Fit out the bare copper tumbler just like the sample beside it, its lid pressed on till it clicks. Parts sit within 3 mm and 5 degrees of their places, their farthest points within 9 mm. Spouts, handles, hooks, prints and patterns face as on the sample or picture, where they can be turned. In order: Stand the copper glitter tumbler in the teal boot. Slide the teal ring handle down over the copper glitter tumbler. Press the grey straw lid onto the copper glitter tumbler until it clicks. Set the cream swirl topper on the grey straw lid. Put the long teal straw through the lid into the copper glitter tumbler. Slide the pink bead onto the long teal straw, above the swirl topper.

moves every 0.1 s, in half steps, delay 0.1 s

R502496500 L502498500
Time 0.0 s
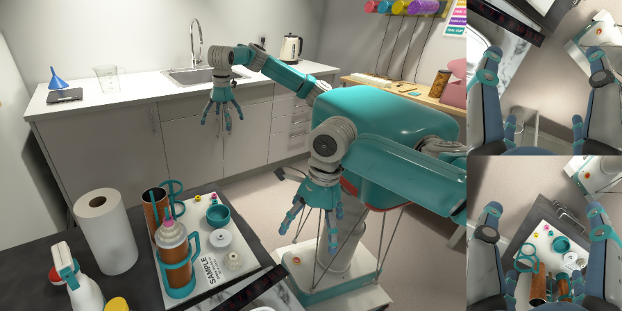C531 R492592455499600499530500404126t500427623i572500623m500572623r428500623e524549519 L545606346499600500470500596126t500573623i573500623m500427623r427500623e604565305

R502494502 L502494500
R502484502e492508501 L502484502e498498500
R502472502e490506501 L502472502e498492500
R502462502e492496499 L502462502e498482500
R504454502500500502500e494486497 L502454500e498476502
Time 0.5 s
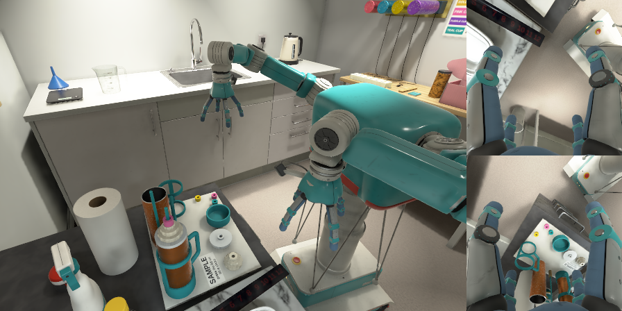C531 R492588455500600499529500404126t500427623i572500623m500572623r428500623e523550519 L545602346500600500471500596126t500573623i573500623m500427623r427500623e604564305

R502446500e495480494 L502446500e496470502
R502448500e497476492 L502448502e498466502
R502456500e499474494 L502456502e500466502
R502462502e500476496 L502462500e500470502
R500462502e500476496 L502462500e500472502
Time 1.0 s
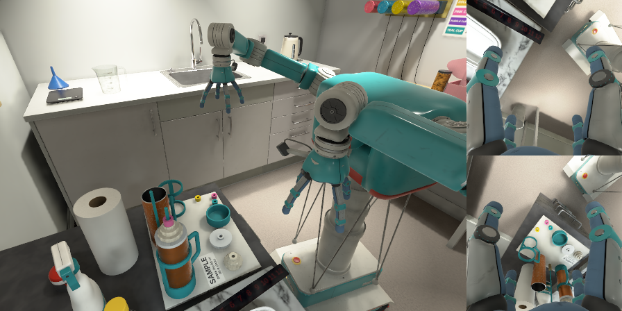C531 R492575455499600499530500404126t500427623i572500623m500572623r428500623e523544518 L545589346500600500470500596126t500573623i573500623m500427623r427500623e603556306

R502462500e500474496 L502462500e500472502
R502462500e500474496 L502462502e500470502
R502462502e500474498 L502462502e500468502
R502462502e500474498 L500462500e500470502
R502462500e500474496 L500462500e500470502
